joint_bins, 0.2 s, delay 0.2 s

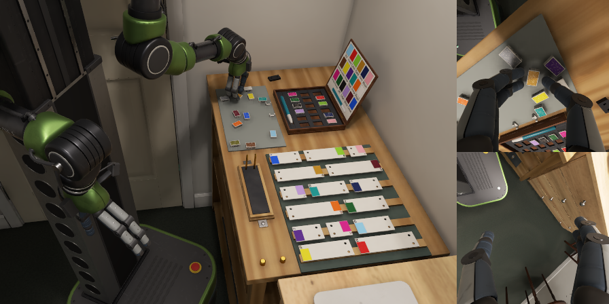R joints 7 -49 141 -1 -111 -2, 179 -233 1024, 36 -4 -93, 93 -9 36, 126, tips 0 -75 146, 12 74 147, -12 74 147. L joints 73 -19 95 -11 -37 -164, 155 514 849, 0 0 -100, 11 99 0, 28, tips 0 23 146, 12 -22 146, -12 -22 147. Torso joints 818. Base. Camera 536 -556 1708, -25 65 -71, 93 38 2

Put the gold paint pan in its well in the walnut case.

128 128 128 128 128 128 255 128 128 128 128 128 128 128 128 128 128 128 128 128 128 129 57 128 128 128 128 128 128 128 128 128 128 128 128 128
